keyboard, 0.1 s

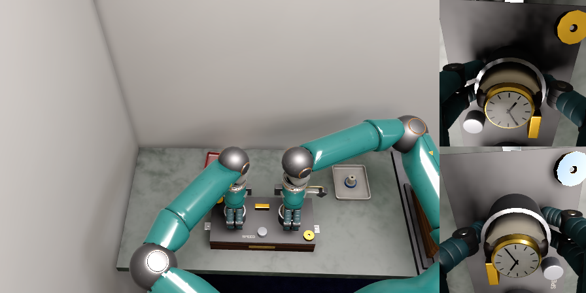R 140 1082 599, 0 100 0, -5 0 -100, 49, tips 0 -32 145, 12 34 147, -12 34 147. L -4 1083 606, 1 100 -1, 6 0 100, 49, tips 0 32 145, 12 -34 147, -12 -33 147. Base. Camera 1963, -3 79 61, 100 4 0

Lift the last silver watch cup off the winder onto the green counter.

R> r6 w1 x15 L> a1 r7 x15
